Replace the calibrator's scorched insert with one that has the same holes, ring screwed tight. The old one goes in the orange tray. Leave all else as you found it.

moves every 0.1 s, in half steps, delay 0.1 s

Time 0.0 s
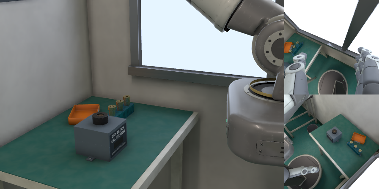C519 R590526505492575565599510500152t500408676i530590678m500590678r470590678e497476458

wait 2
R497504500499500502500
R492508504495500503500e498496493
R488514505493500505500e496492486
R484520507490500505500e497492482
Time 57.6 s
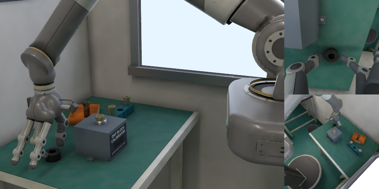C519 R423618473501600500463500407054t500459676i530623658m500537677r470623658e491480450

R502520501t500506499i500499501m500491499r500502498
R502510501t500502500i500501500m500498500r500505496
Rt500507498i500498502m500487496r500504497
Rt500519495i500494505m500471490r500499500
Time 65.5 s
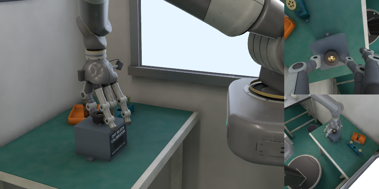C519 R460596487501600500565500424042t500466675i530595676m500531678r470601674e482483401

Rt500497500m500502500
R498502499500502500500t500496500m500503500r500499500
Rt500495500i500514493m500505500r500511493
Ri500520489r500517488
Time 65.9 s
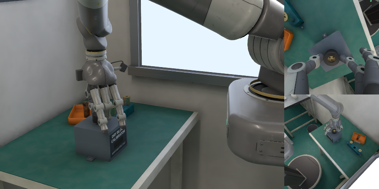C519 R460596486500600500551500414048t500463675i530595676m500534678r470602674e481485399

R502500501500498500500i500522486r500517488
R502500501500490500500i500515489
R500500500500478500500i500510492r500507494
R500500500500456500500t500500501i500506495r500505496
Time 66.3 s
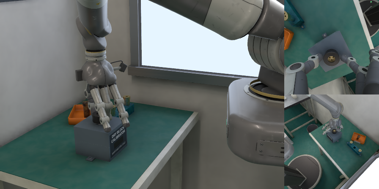C519 R460597486500600500554500416056t500459675i530618663m500538678r470620662e481485400

R500500500500436500500i500504497
R500500500500416500500
R500500500500402500500r500501499
R502498501500398500500r500502498
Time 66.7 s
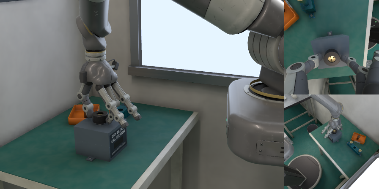C519 R460597486500600500586500450056t500459676i530625657m500539678r470623659e484478404

R502498501500398500500
R500500500500398500500
R500500500500398500500r500503497
R500498500500398500500
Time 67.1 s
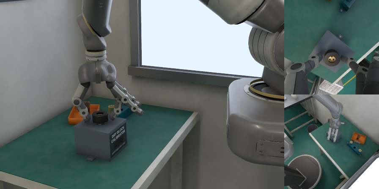C519 R460597487500600500596500527056t500459676i530625657m500539678r470623659e490469413

R500498500500398500500e526474535
R500500500500396500500
R500500500500396500500
R500498500500398500500
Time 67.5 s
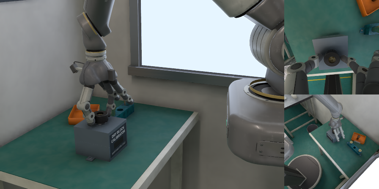C519 R460597487500600500548500588056t500459676i530625657m500539678r470623659e496462421

R501498498500398500500
R501500498500398500500
R502500501500398500500
R502500501498398499500
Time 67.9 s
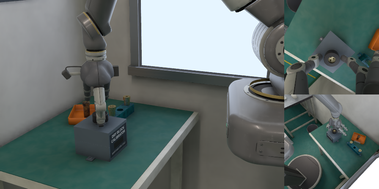C519 R460596486500600501470499595056t500459676i530625657m500539678r470623659e502458430

R500500500498398499500
R500500500500398500500
R500498500500398500500
R502498501500398500500
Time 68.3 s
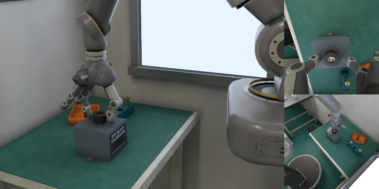C519 R460596487500600500411500545056t500459676i530625657m500539678r470623659e507455438

R502500501500398500500
R500500500500398500500e516496527
R500500500500398500500
R500500500500398500500
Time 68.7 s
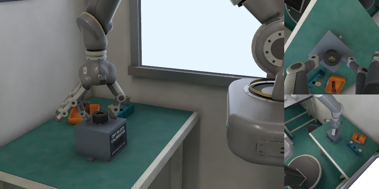C519 R460596487500600500405500468056t500459676i530625657m500539678r470623659e512454445

R502500501500398500500
R500500500500398500500
R500500500500400500500
R500500500500414500500
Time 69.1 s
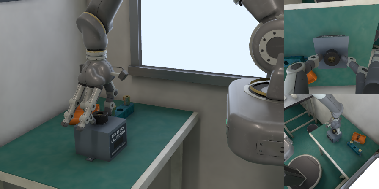C519 R460596487500600500457500410056t500459676i530625657m500539678r470623659e517454452

R500500500500434500500t500505500m500496501r500502498
R500500500500460500500t500511500m500489501
R500500500500480500500t500508498i500499501m500490498r500501499
R500500500500498500500t500503500i500500499m500497500r500503497
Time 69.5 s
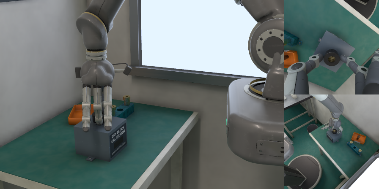C519 R460596487500600500508500400048t500463676i530625657m500535679r470622660e520454456

R500500500500514500500t500509498i500499501m500486496r500502498
R500498500500536500500t500519494i500496503m500470490r500499501
R501498498500558500500t500529490i500494505m500457481r500495504
R500498500500580500500t500527490i500492506m500459482r500493506e482498472
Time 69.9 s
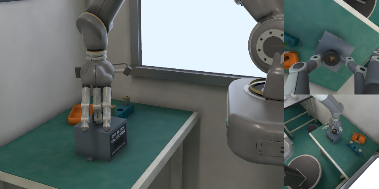C519 R460596487500600500497500400042t500466676i530621660m500532678r470620661e519454456

R500498500500598500500i500492506m500460484r500492506
R500498500500604500500t500525492i500492506m500462485r500493505
R500498500500606500500t500524492i500492505m500463485r500495503
R500498500500606500500i500492505m500464486
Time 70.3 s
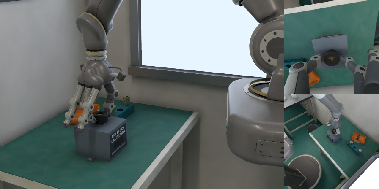C519 R460596487500600500433500426041t500467675i530612667m500531678r470610669e515454449

R500498500500606500500t500523492i500494504m500465486
R500498500500604500500t500523493i500494504r500504498
R500498500500604500500i500496502m500465487
R500498500500606500500i500499500e476506461
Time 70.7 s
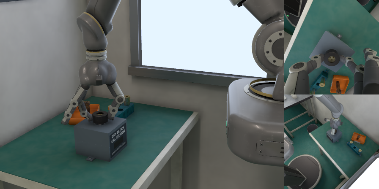C519 R460597487500600500400500498041t500467676i530604673m500531678r470604673e510455443

R500498500500606500500i500500499m500466487
R500498500500604500500t500522493i500498501r500499500
R500498500500604500500i500495502
R500498500500606500500i500495502r500498501
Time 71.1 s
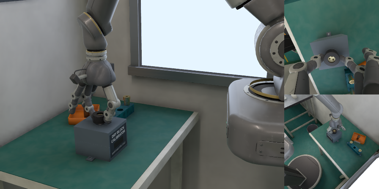C519 R460597487500600500430500572042t500467676i530601673m500531678r470607671e505456435

R500498500500606500500r500495503
R500498500500604500500i500497501r500494503
R500498500500604500500
R500498500500606500500
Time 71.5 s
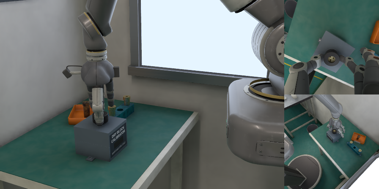C519 R460597487500600500505500600042t500467676i530596676m500531678r470602673e500459427

R500498500500606500500r500497501e468528454
R500498500500604500500
R500498500500604500500r500496502
R500498500500606500500
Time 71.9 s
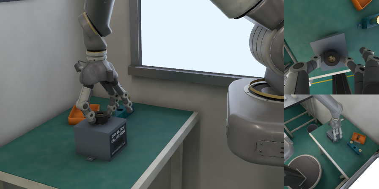C519 R460597487500600500576500565042t500467676i530595676m500531678r470597675e493465417

R500498500500606500500
R500498500500604500500
R500498500500604500500
R500498500500606500500
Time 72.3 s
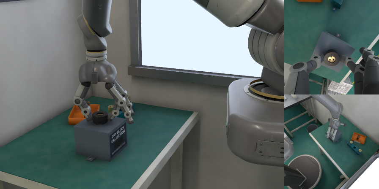C519 R460597487500600500599500488042t500467676i530595676m500531678r470595676e487473408

R500498500500602500500t500517495m500474491
R500498500500586500500t500506499m500491498
R502498501500566500500t500499500m500501500
R502498501500536500500t500498500m500502500
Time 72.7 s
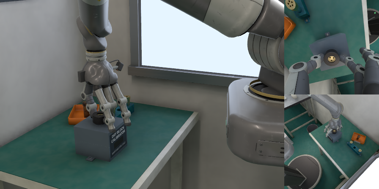C519 R460597487500600500564500423043t500466676i530595676m500532678r470595676e482483401

R501500498500512500500t500497500m500502500
Rt500496500m500503500
Rt500494500i500514493m500504500r500514492
Ri500517491r500520488
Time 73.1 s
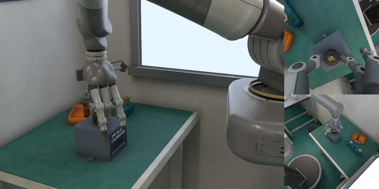C519 R460597487500600500550500414049t500463676i530595676m500535678r470595676e481486399

Rt500498500i500517490r500520487
R502500501500494500500i500516489r500515490
R500500500500484500500i500513490r500510492
R500500500500468500500i500509493r500506495
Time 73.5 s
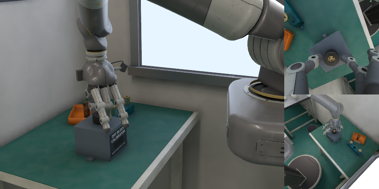C519 R460597487500600500552500415056t500459676i530615665m500538678r470618663e481485400

R500500500500446500500i500505496r500503497
R500500500500424500500r500503497
R500498500500408500500
R502498501500400500500r500503497
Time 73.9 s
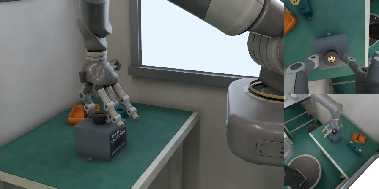C519 R460597487500600500581500442056t500459676i530625657m500538678r470620661e483480403

R500498500500398500500r500503497
R500500500500398500500r500503497
R500500500500396500500r500503497
R500498500500396500500r500503497
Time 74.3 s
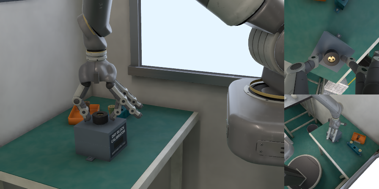C519 R460597487500600500599500517056t500459676i530625657m500538678r470618663e489470412

R500498500500398500500
R500500500500398500500r500505496
R500500500500398500500
R500498500500398500500r500506495
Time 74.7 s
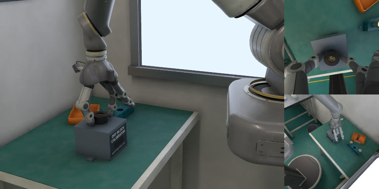C519 R460597487500600500556500583056t500459676i530625657m500538678r470616664e495463421

R500498500500398500500r500505496
R500500500500398500500r500505496e521484534
R500500500500398500500
R500500500500398500500
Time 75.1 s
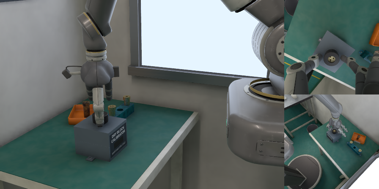C519 R460597487500600500480500598056t500459676i530625657m500538678r470623659e501458429

R502500501500398500500
R502498501498398499500r500502498
R501500498498398499500
R500500500500398500500
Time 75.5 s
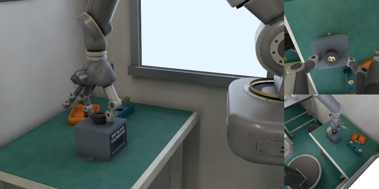C519 R460597487500600500416500554056t500459676i530625657m500538678r470623659e506456437

R500500500500398500500
R500500500500398500500
R500500500500398500500r500503497
R500500500500398500500e519498527
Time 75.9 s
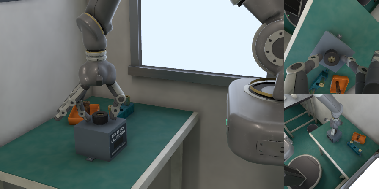C519 R460597487500600500403500477056t500459676i530625657m500538678r470623659e511454445

R502498501500398500500
R500500500500398500500
R500500500500398500500
R500500500500406500500
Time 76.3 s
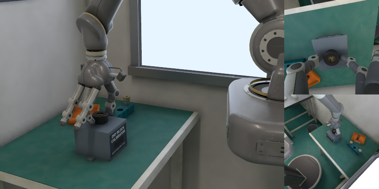C519 R460597487500600500449500414056t500459676i530625657m500538678r470622659e516454451

R500500500500424500500
R500500500500446500500t500509500m500494500r500502498
R500500500500470500500t500511500
Rt500505500m500494500
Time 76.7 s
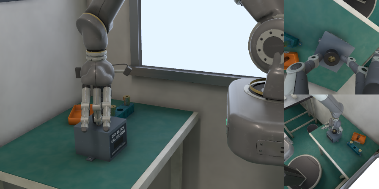C519 R460597487500600500506500400053t500461676i530625657m500537678r470622659e520454456

R500500500498506499500t500499500m500499500
R501500498498524499500t500510497i500498501m500483495r500501499
R501500498500546500500t500522493i500495504m500468488r500498502
R500500500500570500500t500530489i500493506m500457481r500494504e485498474
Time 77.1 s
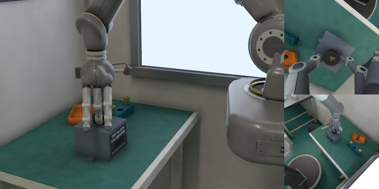C519 R460597487500600500503500400045t500465676i530624658m500533678r470621660e519455456

R500500500500590500500i500492506m500459483r500492506
R500498500500602500500t500528490i500492506r500492506
R500498500500606500500i500492506m500460483r500492505
R500498500500606500500t500527491i500492505m500460484r500492505
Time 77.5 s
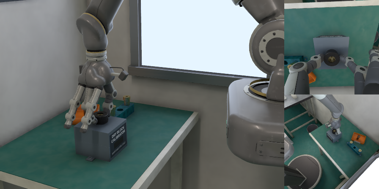C519 R460597487500600500441500419042t500467675i530614665m500532678r470613666e516454450

R500498500500604500500i500492505m500461484r500493504
R498498499500604500500t500526491i500492505r500492504
R500498500500606500500i500492505r500493504
R500498500500606500500i500493504r500494503e473504461
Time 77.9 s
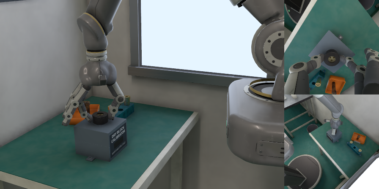C519 R460597487500600500401500487042t500467675i530605671m500532678r470603672e511455444

R500498500500606500500i500496502m500462485r500495502
R500498500501604498500
R500498500501604498500i500498500r500497501
R500498500500606500500
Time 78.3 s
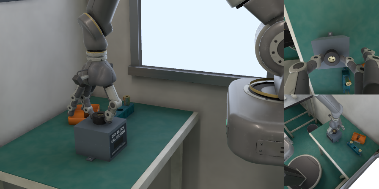C519 R460597487500600500423500564042t500467675i530599675m500532678r470596676e505456436

R500498500500606500500i500497501
R500498500500604500500
R500498500500604500500i500498501
R500498500500606500500
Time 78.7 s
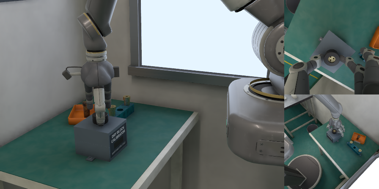C519 R460597487500600500494500600042t500467675i530596676m500532678r470595676e500459428

R502500501500606500500
R500498500500604500500
R502498501500606500500
R502500501500606500500e469536456
